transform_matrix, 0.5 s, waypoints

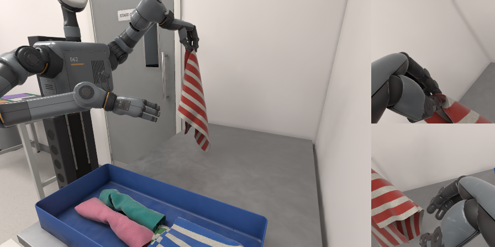R 506 -46 1062, 5 88 -47, 100 -6 0, 34, tips 16 22 124, 26 72 125, 6 72 125, -15 72 121. L 572 155 1276, 16 34 -93, -37 -85 -38, 0, tips 17 -42 122, 24 -56 124, 6 -58 124, -13 -52 121. Base. Camera 975 -626 1260, -46 83 -32, 88 48 0
right matrix: 0.023 0.998 0.054 0.506 0.467 -0.059 0.882 -0.046 0.884 0.005 -0.468 1.062; gripper: 0.034; thumb: 0.016 0.022 0.124; index: 0.026 0.072 0.125; middle: 0.006 0.072 0.125; ring: -0.015 0.072 0.121
left matrix: 0.915 -0.371 0.157 0.572 -0.403 -0.848 0.344 0.155 0.005 -0.378 -0.926 1.276; gripper: 0.000; thumb: 0.017 -0.042 0.122; index: 0.024 -0.056 0.124; middle: 0.006 -0.058 0.124; ring: -0.013 -0.052 0.121
base: 0.000 0.000 0.000

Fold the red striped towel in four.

right matrix: 0.024 0.998 0.053 0.507 0.467 -0.058 0.882 -0.046 0.884 0.004 -0.467 1.062; gripper: 0.033
left matrix: 0.914 -0.372 0.161 0.598 -0.406 -0.846 0.345 0.155 0.008 -0.381 -0.925 1.275; thumb: 0.019 -0.057 0.116; index: 0.023 -0.046 0.120; middle: 0.006 -0.054 0.122
base: -0.025 0.000 0.000
